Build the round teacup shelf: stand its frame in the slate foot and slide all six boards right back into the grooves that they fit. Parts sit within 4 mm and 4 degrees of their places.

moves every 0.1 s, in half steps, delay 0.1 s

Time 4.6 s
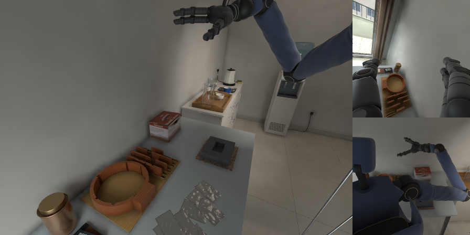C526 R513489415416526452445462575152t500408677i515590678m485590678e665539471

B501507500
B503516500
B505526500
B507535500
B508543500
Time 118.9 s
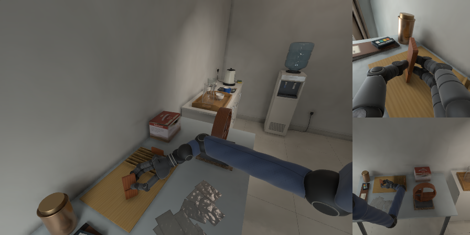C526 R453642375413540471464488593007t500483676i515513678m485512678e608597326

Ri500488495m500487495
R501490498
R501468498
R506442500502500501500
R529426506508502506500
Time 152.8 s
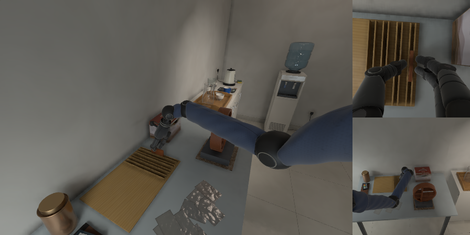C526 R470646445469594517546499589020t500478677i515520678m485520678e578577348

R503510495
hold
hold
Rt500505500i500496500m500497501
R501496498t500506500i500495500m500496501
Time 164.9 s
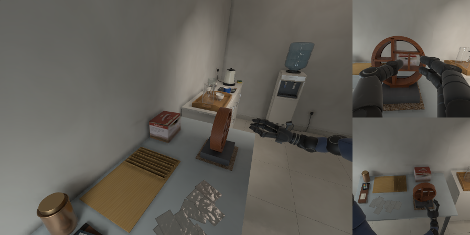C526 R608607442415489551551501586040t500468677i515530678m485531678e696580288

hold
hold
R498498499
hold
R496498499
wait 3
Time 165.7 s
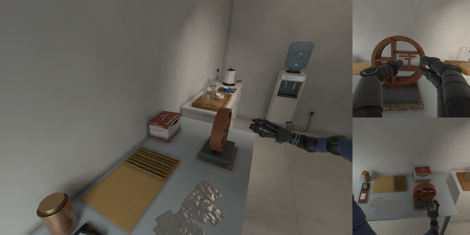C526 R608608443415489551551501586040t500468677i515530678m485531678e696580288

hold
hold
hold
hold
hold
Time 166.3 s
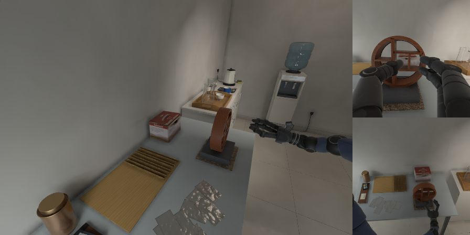C526 R608608443415489551551501586040t500468677i515530678m485531678e696580288

done
